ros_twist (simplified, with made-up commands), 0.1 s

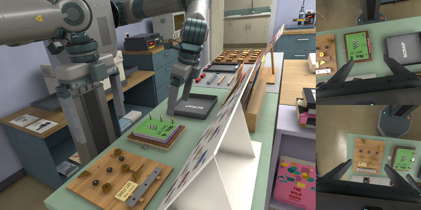R 504 -370 186, 0 0 -100, 0 100 0, 128. L 563 -76 116, -28 -1 -96, -5 100 0, 116. Camera 891 -651 431, -53 73 -42, 83 54 -11

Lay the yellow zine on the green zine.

right_twist: {linear: {x: 0.000, y: 0.000, z: 0.000}, angular: {x: 0.00, y: 0.00, z: 0.00}}
right_gripper: {position: 0.128}
left_twist: {linear: {x: 0.107, y: 0.172, z: 0.074}, angular: {x: 0.07, y: -0.72, z: -0.03}}
left_gripper: {position: 0.116}
